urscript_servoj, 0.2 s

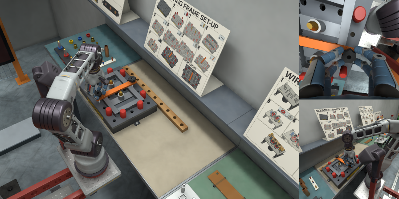R joints -43 -28 127 0 80 -151, 477 147 116, 0 0 -100, -97 -25 0, 25, tips 18 -20 146, 18 20 146, -18 21 146, -18 -19 147. Torso joints 178. Base. Camera 86 -825 1161, 40 55 -73, 81 -59 0
servoj([-0.7523, -0.4814, 2.2193, -0.0038, 1.4041, -2.6371])
rq_move(205)
set_thumb([0.018, -0.020, 0.146])
set_index([0.018, 0.020, 0.146])
set_middle([-0.018, 0.021, 0.146])
set_ring([-0.018, -0.019, 0.147])
set_torso([0.178])
set_base([0.000, 0.000, 0.0000])

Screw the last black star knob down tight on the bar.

servoj([-0.7523, -0.4818, 2.2195, -0.0039, 1.4039, -2.7418])
rq_move(219)
set_thumb([0.018, -0.016, 0.146])
set_index([0.018, 0.016, 0.146])
set_middle([-0.018, 0.017, 0.146])
set_ring([-0.018, -0.014, 0.146])
set_base([0.000, 0.000, -0.0001])
